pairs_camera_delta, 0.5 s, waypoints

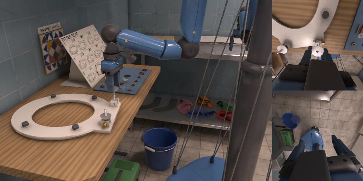R 663 -270 1496, 2 91 42, 100 -1 -1, 94. L -96 -15 990, 1 91 42, 42 -39 82, 40. Base. Camera 509, -2 -91 -42

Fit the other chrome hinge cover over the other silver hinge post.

R: position x=+0 y=+0 z=+0 | L: position x=-1 y=+9 z=+5 grip=-9 | base forward=+0 left=+0 turn_left=+0.0
